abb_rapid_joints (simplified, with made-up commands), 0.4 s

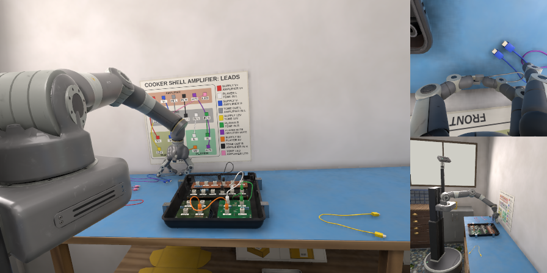R joints -36 79 -38 56 -102 -58 73, 781 292 26, 17 21 -96, -38 91 14, 17, tips 0 -23 158, 30 101 174, 0 18 160, -30 101 174. Torso joints 886. Base. Camera -128 -424 437, 85 50 -19, 49 -87 -8
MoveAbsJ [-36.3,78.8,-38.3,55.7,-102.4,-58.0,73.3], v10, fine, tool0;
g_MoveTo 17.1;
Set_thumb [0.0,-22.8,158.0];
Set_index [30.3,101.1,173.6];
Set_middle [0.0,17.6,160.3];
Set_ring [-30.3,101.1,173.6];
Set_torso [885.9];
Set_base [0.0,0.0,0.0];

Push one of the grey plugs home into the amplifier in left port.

MoveAbsJ [-36.8,77.4,-38.4,57.6,-102.3,-58.0,72.5], v30, fine, tool0;
g_MoveTo 2.2;
Set_thumb [0.0,-19.9,156.1];
Set_index [30.3,102.1,172.7];
Set_middle [0.0,12.5,158.0];
Set_ring [-30.3,102.1,172.6];
